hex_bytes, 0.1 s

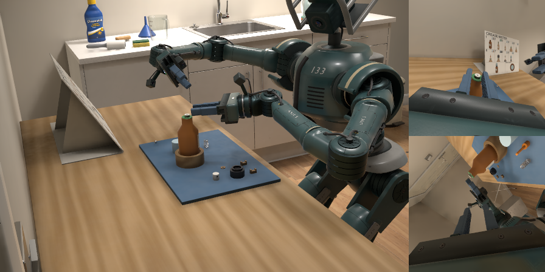R -85 400 1506, 44 20 -88, 38 85 37, 28. L -47 439 1329, -98 9 15, 15 -1 99, 23. Base. Camera 613, -2 36 93, 100 6 0

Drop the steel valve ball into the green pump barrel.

8BC87580C621832794BE389F79075D80570C7FFCB9800800800
